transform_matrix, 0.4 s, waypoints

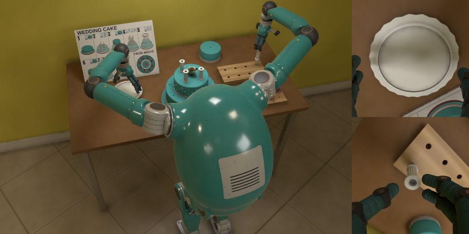R 519 -515 886, 2 1 -100, -59 81 0, 31, tips 0 -24 146, 12 24 147, -12 24 147. L 596 235 786, 0 0 -100, 74 67 0, 126, tips 0 75 146, 12 -75 147, -12 -75 147. Base. Camera -763 486 2104, 61 -24 -76, -37 -93 0
right matrix: -0.807 -0.591 0.016 0.519 -0.591 0.807 0.007 -0.515 -0.017 -0.004 -1.000 0.886; gripper: 0.031; thumb: 0.000 -0.024 0.146; index: 0.012 0.024 0.147; middle: -0.012 0.024 0.147
left matrix: -0.674 0.739 0.002 0.596 0.739 0.674 -0.001 0.235 -0.002 0.001 -1.000 0.786; gripper: 0.126; thumb: 0.000 0.075 0.146; index: 0.012 -0.075 0.147; middle: -0.012 -0.075 0.147
base: 0.000 0.000 0.000

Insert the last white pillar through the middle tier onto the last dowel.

right matrix: -0.806 -0.591 0.016 0.520 -0.591 0.807 0.006 -0.514 -0.017 -0.004 -1.000 0.862; gripper: 0.017; thumb: 0.000 -0.017 0.146; index: 0.012 0.014 0.147; middle: -0.012 0.016 0.147
left matrix: -0.674 0.739 0.001 0.596 0.739 0.674 -0.001 0.235 -0.002 0.000 -1.000 0.785; index: 0.012 -0.074 0.147; middle: -0.012 -0.074 0.147
